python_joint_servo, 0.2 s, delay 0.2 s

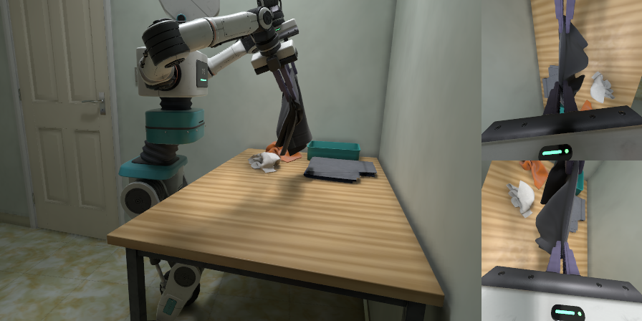R joints 110 68 -85 117 -76 70 -28, 474 -195 1098, 41 44 -80, 91 -25 33, 6. L joints 120 3 -80 75 95 -100 -20, 483 -48 1180, 37 -3 -93, -92 7 -37, 8. Torso joints 341. Base. Camera 411 -1249 1120, -9 97 -22, 100 9 2
right.servo_j([1.914, 1.189, -1.491, 2.043, -1.320, 1.217, -0.490])
right.gripper.move(0.006)
left.servo_j([2.088, 0.047, -1.392, 1.316, 1.665, -1.754, -0.347])
left.gripper.move(0.008)
torso.move(0.341)
base.move(0.000, 0.000, 0.000)

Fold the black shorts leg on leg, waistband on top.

right.servo_j([1.915, 1.186, -1.494, 2.040, -1.324, 1.226, -0.488])
right.gripper.move(0.005)
left.servo_j([2.090, 0.052, -1.390, 1.319, 1.662, -1.756, -0.347])
left.gripper.move(0.005)
